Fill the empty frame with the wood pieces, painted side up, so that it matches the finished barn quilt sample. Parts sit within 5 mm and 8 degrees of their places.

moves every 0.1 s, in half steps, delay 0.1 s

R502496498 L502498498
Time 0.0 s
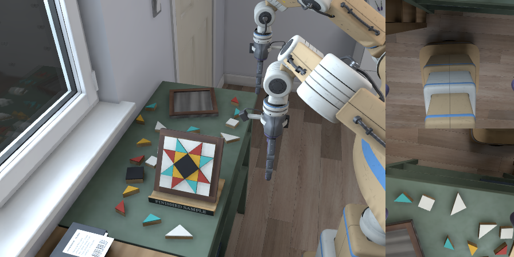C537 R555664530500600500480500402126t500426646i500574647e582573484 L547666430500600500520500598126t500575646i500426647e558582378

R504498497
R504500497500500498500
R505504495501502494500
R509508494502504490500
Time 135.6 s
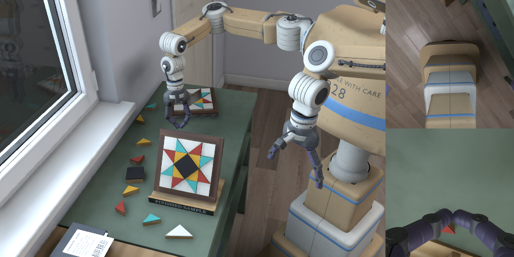C537 R483705525502598479599500512000t500495646i500511646e523619569 L561666417500600500434500575126t500575646i500426647e609582393

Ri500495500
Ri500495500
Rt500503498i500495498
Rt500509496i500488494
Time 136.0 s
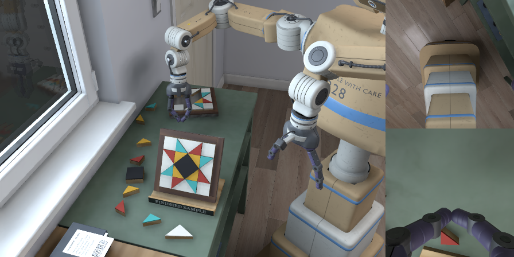C537 R484704532500598479600500501000t500494647i500509647e527618574 L561666417500600500434500575126t500575646i500426647e609582393

R504492501t500505498i500493497
R504474499500498500500t500499499i500499498
R502460490502490500500t500490500i500507500
R501470455510466500500t500485500i500512500
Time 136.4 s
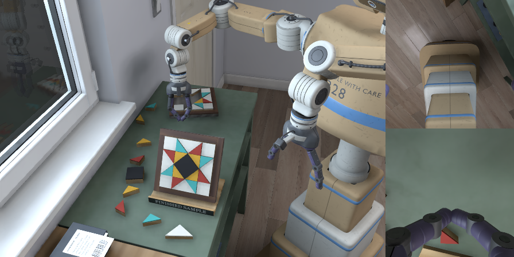C537 R484702532500598479600500502000t500495646i500508647e527617574 L561666417500600500434500575126t500575646i500426647e609582393

R502490421517442503500
R500516399519430505500
R501538392517430505500e433514393
R503548400515438508500e447500397
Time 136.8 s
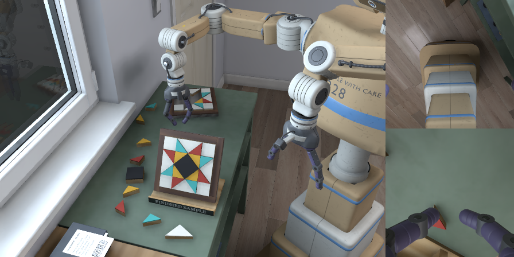C537 R483701518504599489593501537022t500480646i500518647e517620561 L561666417500600500434500575126t500575646i500426647e609582393

R501540419510450511500e462496413
R503530443507466507500e480506436
R504520461503482504500
R503508479500492502500
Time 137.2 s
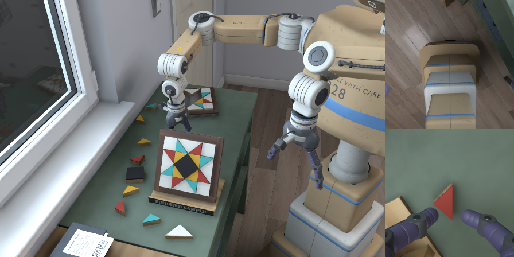C537 R483710500501600500572500570023t500480646i500520647e508620542 L561666417500600500434500575126t500575646i500426647e609582393

hold
R504496499
hold
R504500499
